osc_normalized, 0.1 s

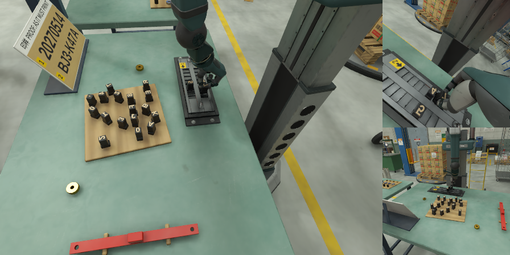R 304 34 59, 20 -18 -96, -98 6 -21, 6, tips 15 33 124, 15 63 126, 6 45 63. Base. Camera 508 550 555, -18 -57 -80, -97 25 4

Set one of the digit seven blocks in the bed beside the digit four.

[-0.002, -0.001, -0.009, 0.000, 0.000, 0.000, 1.00, 0.000, 0.000, 0.000, 0.000, 0.000, 0.000, 0.000, 0.000, 0.000, 0.000, 0.000, 0.000]
